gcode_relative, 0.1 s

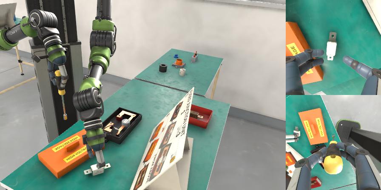R 297 -65 266, 0 0 -100, -96 -27 0, 22, tips 0 -21 145, 12 16 146, -12 20 145. L 567 -14 59, 0 0 -100, 100 -4 0, 42, tips 0 30 129, 12 -29 131, -12 -29 130. Base. Camera 1154 -188 685, -75 44 -49, 48 87 6

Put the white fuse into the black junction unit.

T1 G91 G1 X0.0 Y0.0 Z0.0 A0.0 B0.0 C0.0 S7.2
T2 G91 G1 X-2.0 Y1.5 Z-6.9 A0.0 B0.0 C0.0 S43.6
T2 M100 (thumb) 0.0 1.4 0.1
T2 M100 (index) 0.0 -0.9 0.1
T2 M100 (middle) 0.0 -0.9 0.1
